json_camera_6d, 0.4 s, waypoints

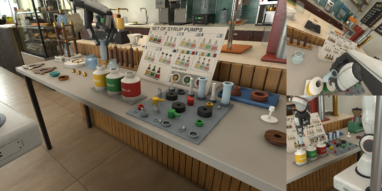R -182 -240 825, 6 91 42, 95 -18 26, 17, tips 22 47 176, 34 86 178, 9 85 178, -14 61 79, -31 60 72. Base. Camera 338, -4 -91 -41
{"arm": {"position": [-0.182, -0.240, 0.825], "rotation": [-0.314, -0.380, 0.870, 0.948, -0.183, 0.262], "gripper": 0.017, "thumb": [0.022, 0.047, 0.176], "index": [0.034, 0.086, 0.178], "middle": [0.009, 0.085, 0.178], "ring": [-0.014, 0.061, 0.079], "little": [-0.031, 0.060, 0.072]}, "base": [0.000, 0.000, 0.000]}

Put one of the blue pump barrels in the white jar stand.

{"arm": {"position": [-0.206, -0.225, 0.840], "rotation": [-0.311, -0.375, 0.873, 0.949, -0.169, 0.266], "gripper": 0.002, "thumb": [0.022, 0.060, 0.172], "index": [0.032, 0.079, 0.176], "middle": [0.008, 0.077, 0.175], "ring": [-0.014, 0.060, 0.080], "little": [-0.031, 0.060, 0.072]}, "base": [0.000, 0.000, 0.000]}
